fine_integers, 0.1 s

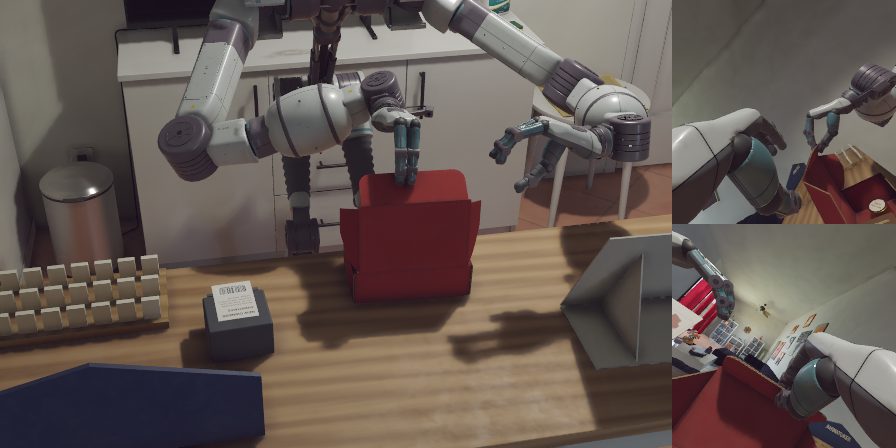R 790 14 1039, 74 -10 -67, 67 -4 74, 0, tips 21 46 153, 28 63 154, 5 64 154. L 823 214 1054, 15 -81 -57, -6 57 -82, 74, tips 21 -10 153, 30 -105 155, 5 -105 155. Base. Camera 2258 -397 1902, -83 15 -54, 18 98 0
79000,1393,103909,17742,16273,6881,0,2106,4623,15261,2766,6335,15403,546,6382,15381,82340,21393,105369,-1839,26857,-13950,7436,2132,-1049,15289,2971,-10532,15456,532,-10518,15464,0,0,0

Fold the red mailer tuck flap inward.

78293,1328,104033,17672,16076,6940,0,2206,4623,15261,2966,6335,15403,446,6382,15381,82340,21381,105371,-1839,26858,-13946,7444,2130,-1024,15292,2966,-10476,15456,536,-10469,15466,13,4,-1
